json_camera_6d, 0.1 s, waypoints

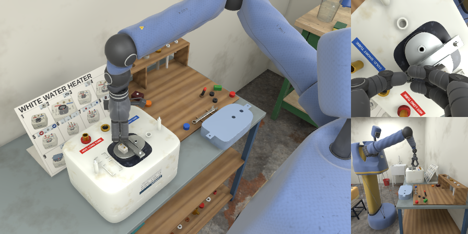R -190 58 1173, -7 71 70, 9 71 -70, 2, tips 0 -16 159, 15 6 158, -15 12 161. Base. Camera 1113, 7 -71 -70
{"arm": {"position": [-0.190, 0.058, 1.173], "rotation": [0.993, -0.011, 0.114, 0.089, 0.706, -0.703], "gripper": 0.002, "thumb": [0.000, -0.016, 0.159], "index": [0.015, 0.006, 0.158], "middle": [-0.015, 0.012, 0.161]}, "base": [0.000, 0.000, 0.000]}

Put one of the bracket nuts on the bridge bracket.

{"arm": {"position": [-0.190, 0.060, 1.172], "rotation": [0.988, 0.150, -0.049, -0.140, 0.689, -0.711], "gripper": 0.000, "thumb": [0.000, -0.009, 0.155], "index": [0.015, 0.006, 0.157], "middle": [-0.015, 0.002, 0.155]}, "base": [0.000, 0.000, 0.000]}
